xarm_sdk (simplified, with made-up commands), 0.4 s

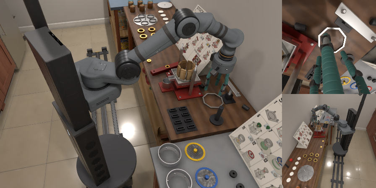R 556 -338 890, -1 1 -100, 77 -63 -1, 70. Base. Camera -219 -708 1648, 42 55 -72, 79 -62 -1
arm.set_servo_cartesian([555.7, -337.9, 889.7, -179.4, 0.0, 50.7])
arm.set_gripper_position(468)
base.move(0.0, 0.0, 0.0)

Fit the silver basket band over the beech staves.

arm.set_servo_cartesian([554.0, -354.6, 833.9, -180.2, 0.0, 49.2])
arm.set_gripper_position(825)
base.move(0.0, 0.1, 0.0)
